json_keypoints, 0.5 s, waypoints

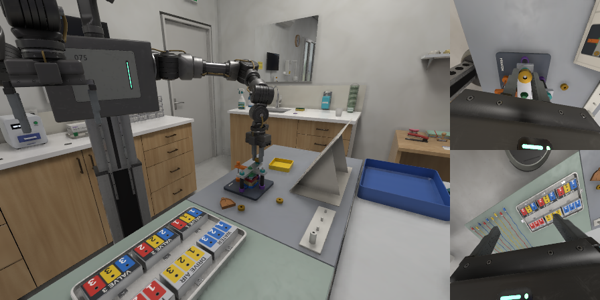R 459 -141 388, 0 0 -100, 0 100 0, 110. L 391 511 112, 1 0 -100, 100 10 1, 27. Camera 1003 -117 465, -76 55 -33, 60 80 -3
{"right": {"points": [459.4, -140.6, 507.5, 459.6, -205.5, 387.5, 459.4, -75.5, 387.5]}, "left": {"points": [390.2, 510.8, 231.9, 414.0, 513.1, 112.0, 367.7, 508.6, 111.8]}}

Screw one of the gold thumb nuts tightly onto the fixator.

{"right": {"points": [459.5, -140.4, 506.8, 459.6, -205.4, 386.9, 459.4, -75.4, 386.8]}, "left": {"points": [390.9, 511.4, 231.7, 395.4, 502.0, 111.8, 386.7, 520.1, 111.7]}}
